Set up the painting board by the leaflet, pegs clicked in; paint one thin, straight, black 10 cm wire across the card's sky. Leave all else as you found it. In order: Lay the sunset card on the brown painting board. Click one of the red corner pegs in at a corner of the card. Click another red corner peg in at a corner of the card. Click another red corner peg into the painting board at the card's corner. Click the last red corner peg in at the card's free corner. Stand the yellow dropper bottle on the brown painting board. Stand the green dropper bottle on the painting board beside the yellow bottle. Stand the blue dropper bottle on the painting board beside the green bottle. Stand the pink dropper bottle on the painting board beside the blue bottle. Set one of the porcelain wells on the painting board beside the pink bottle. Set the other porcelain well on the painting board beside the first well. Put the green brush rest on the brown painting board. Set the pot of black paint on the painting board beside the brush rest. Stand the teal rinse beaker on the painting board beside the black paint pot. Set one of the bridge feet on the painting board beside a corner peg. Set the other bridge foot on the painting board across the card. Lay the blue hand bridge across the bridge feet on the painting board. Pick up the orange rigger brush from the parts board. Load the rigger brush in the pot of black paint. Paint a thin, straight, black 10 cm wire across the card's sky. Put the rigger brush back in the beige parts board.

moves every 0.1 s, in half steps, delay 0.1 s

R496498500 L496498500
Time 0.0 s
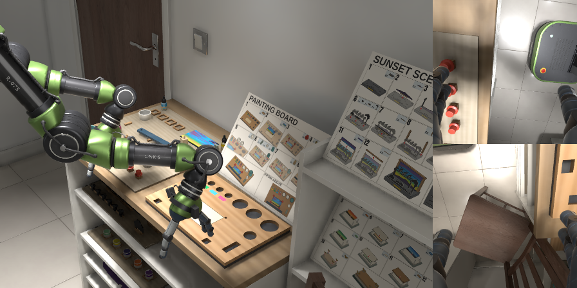C531 R481751545500600500577500564126t500425646i512574647m488574647e410677554 L417757646500600500423500436126t500575645i512426647m488426647e350669646

E510499
E533496
E567492
E601488
E625485
E634484
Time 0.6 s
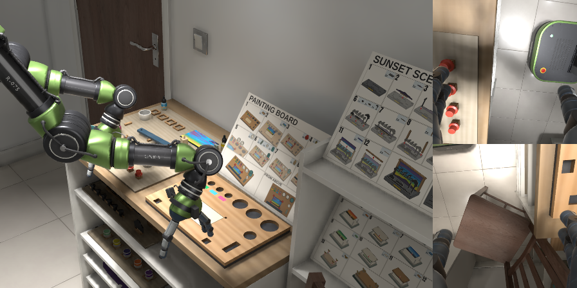C531 R481751545500600500577500564126t500425646i512574647m488574647e410677554 L417757646500600500423500436126t500575645i512426647m488426647e350669646

E626485
E602488
E565492
hold
hold
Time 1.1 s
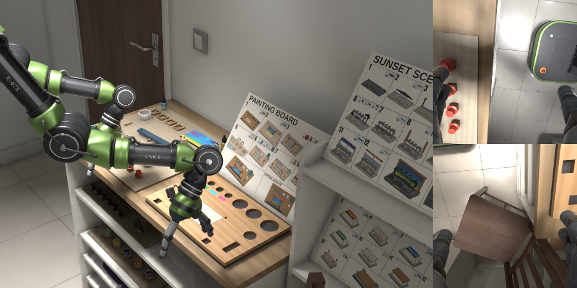C531 R481751545500600500577500564126t500425646i512574647m488574647e410677554 L417757646500600500423500436126t500575645i512426647m488426647e350669646

hold
hold
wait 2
R504490499500500492500 L502492514500500492500
R513482499502502482500 L508486530499502482500
R523470495502504469500 L514478552502504469500
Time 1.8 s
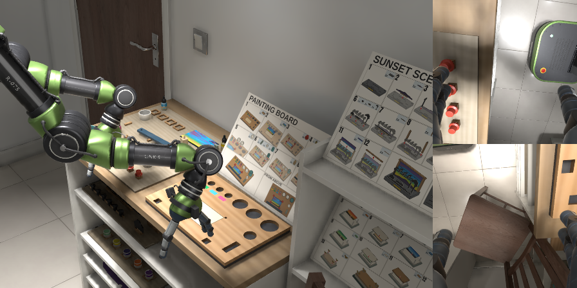C531 R482750545501600500577499564126t500425646i512574647m488574647e408678554 L417756646501600500423501436126t500575645i512426647m488426647e348670646

R529460496503506459500 L518470567502504460500
R530450494504506453500 L516460580505506452500
R530444494505506449500 L510452588505506449500
R527436491504508448500 L498444591510508448500
R523432493505508446500 L487438593511510450500
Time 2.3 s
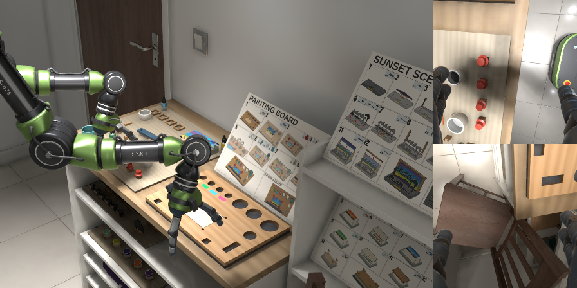C531 R489742544529596502575476561126t500425646i512574647m488574647e397683553 L421750661529596501424524439126t500575645i512426647m488426647e333679649

R519424494507508448500 L473430592517512453500
R513418494507508448500 L457424593519512453500
R507412493507510448500 L443418592523512454500
R502408493507510448500 L429416589528512456500
R496402496508510449500 L415414585530512462500
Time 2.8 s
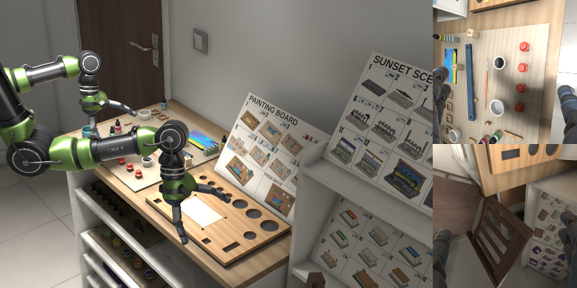C531 R493727543561579503565448555126t500425646i512574647m488574647e383687552 L416735679559580507433554449126t500575645i512426647m488426647e314686648

R490398495510510448500 L404414579533514465500
R485394495511510450500 L395418571534514469500
R480392496512510448500 L388422564535514473500
R475390496512510448500 L380428558536514481500
R470390497514510450500 L373434553539514486500
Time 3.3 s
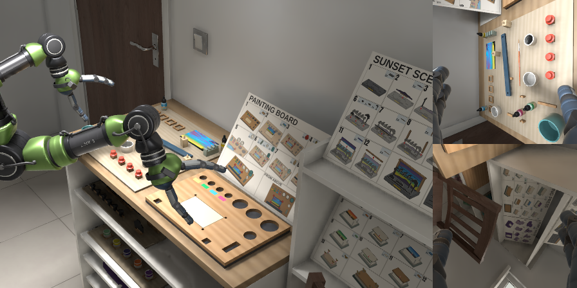C531 R492706542584554502547425546126t500425646i512574647m488574647e369689552 L397718694577562516444577470126t500575645i512426647m488426647e295690640

R466388498515510451500 L367444547540514493500
R463388498518510451500 L362454541540514499500
R460388498518510451500 L358466537538514506500
R458392498521508451500 L357480535538516512500
R458396498522508453500 L358494534535516517500
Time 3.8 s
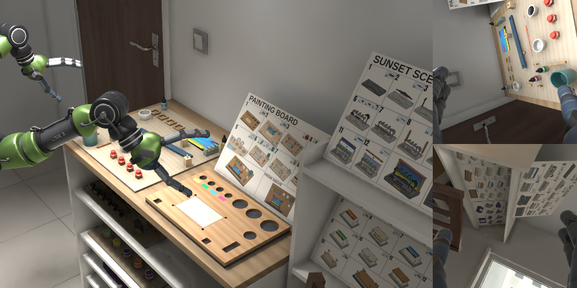C531 R486683541597523500522409535126t500425646i512574647m488574647e355689553 L371708704581554523445583497126t500575645i512426647m488426647e283689626

R459402497525508453500 L367504534530516521500
R462406497528510456500 L387510530524512521500
R465414497529508458500 L415512526517510519500
R472422496530508459500 L448510514
R478432496530506462500 L475504509507502507500
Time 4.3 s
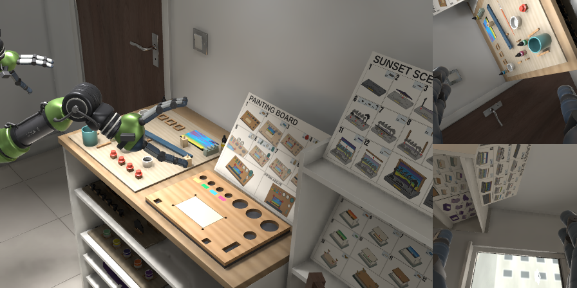C531 R478664541600493495494402517126t500425646i512574647m488574647e344688554 L348709710576560526436574518126t500575645i512426647m488426647e283687617

R486446496526506469500 L490502504503500503500
R489460497521504476500
R494476497 L499500499
R497488497506500492500
hold
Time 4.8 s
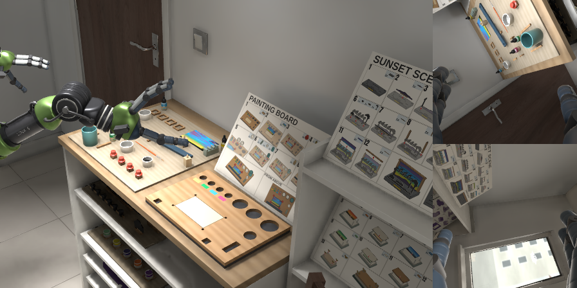C531 R476654540597476490477403503126t500425646i512574647m488574647e340687555 L346709711575561526434573520126t500575645i512426647m488426647e283687617

R499498499
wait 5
L497498500
hold
hold
hold
B501500500
B507496500
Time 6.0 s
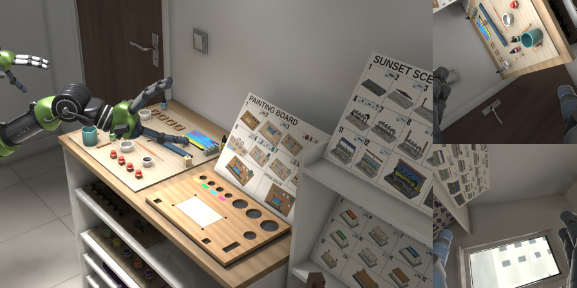C531 R476654540596476490476403502126t500425646i512574647m488574647e340687555 L346709711575561526434573520126t500575645i512426647m488426647e283687617

R499498499 B519490499
B533483498
R514506501 B544478497
B552474497
B556472496
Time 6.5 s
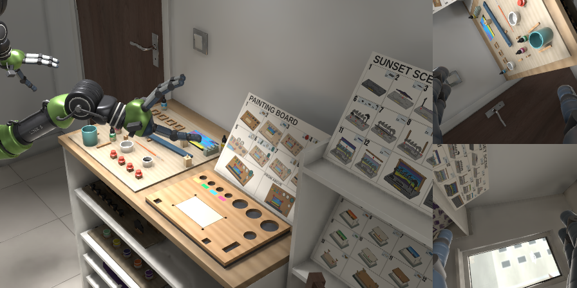C531 R490653542596475489476403502126t500425646i512574647m488574647e359687559 L361709714575561526435573520126t500575645i512426647m488426647e302687622

B555472496
B549475497
B539480498
B527487499
B513493499
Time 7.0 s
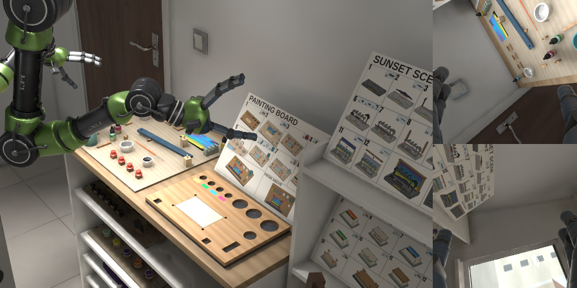C531 R519654547596476488476403503126t500425646i512574647m488574647e383687564 L391709720575561525434572521126t500575645i512426647m488426647e327687627

hold
hold
hold
hold
L507502502
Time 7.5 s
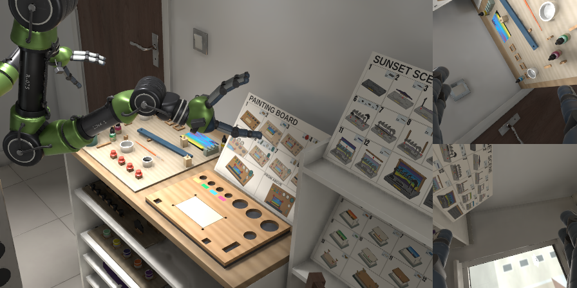C531 R518653547596475488475403503126t500425646i512574647m488574647e384687564 L391709720576561525435573521126t500575645i512426647m488426647e328687627

hold
hold
hold
hold
hold
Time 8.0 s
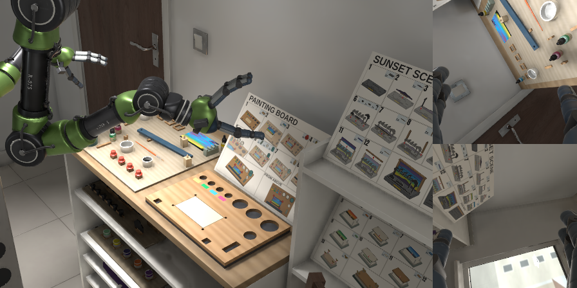C531 R520654547596476488476403503126t500425646i512574647m488574647e384687564 L393709720575561525434573521126t500575645i512426647m488426647e328687627

hold
hold
hold
hold
hold
